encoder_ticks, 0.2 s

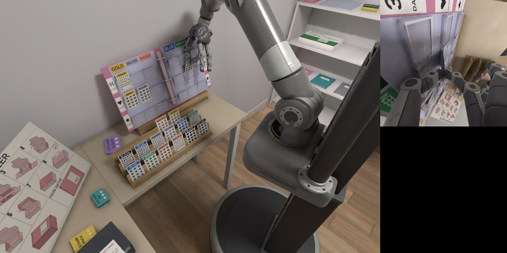R joints 5 38 -38 82 20 91 106, 643 -220 1029, 19 34 -92, -98 16 -14, 0, tips 0 -12 175, 30 106 171, 0 8 178, -30 105 171. Torso joints 730. Base. Camera 8 639 1558, 44 -58 -68, -81 -59 -3
2109,2486,1611,2984,2277,3086,3258,0,0,-12,175,30,106,171,0,8,178,-30,105,171,730,0,0,2048

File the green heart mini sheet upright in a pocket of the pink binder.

2095,2434,1610,3087,2386,2949,3218,0,0,-8,174,30,105,171,0,1,176,-30,105,171,730,0,0,2048
